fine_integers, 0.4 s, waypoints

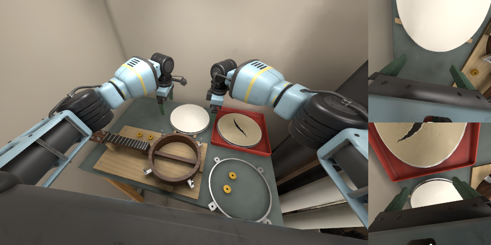R 624 -68 69, 0 0 -100, -99 12 0, 110. L 651 165 67, 0 0 -100, -99 11 0, 110. Base. Camera 164 11 502, 65 9 -75, 14 -99 0
62407,-6805,6854,-20877,23442,47,10995,65115,16541,6731,-20900,23427,48,10977,0,0,0

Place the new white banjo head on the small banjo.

61907,-6229,2528,-20748,23481,-19,10995,64649,15247,2626,-20935,23483,124,11000,3,15,-2
